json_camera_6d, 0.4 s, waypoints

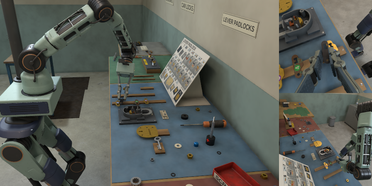R -90 15 1252, -10 94 -33, -100 -10 1, 16. Base. Camera 590, 1 -90 -43
{"arm": {"position": [-0.090, 0.015, 1.252], "rotation": [0.023, -0.334, -0.942, -0.995, -0.098, 0.010], "gripper": 0.016}, "base": [0.000, 0.000, 0.000]}

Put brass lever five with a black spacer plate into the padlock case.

{"arm": {"position": [-0.112, 0.018, 1.251], "rotation": [0.180, -0.340, -0.923, -0.982, -0.002, -0.190], "gripper": 0.013}, "base": [0.000, 0.000, 0.000]}
